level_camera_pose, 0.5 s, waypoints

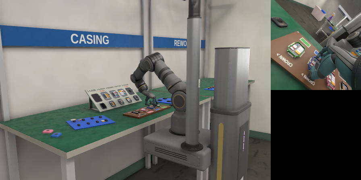R 99 343 1474, 4 100 6, 76 1 -65, 21, tips 13 16 90, 14 63 91, 6 36 60. Base. Camera 364, 0 15 99, 100 2 0
R525586618504600506576501435021t500500500i500500500m500500500 B500500500

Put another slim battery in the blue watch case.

R513576612504600506592499461021t500499500m500500502
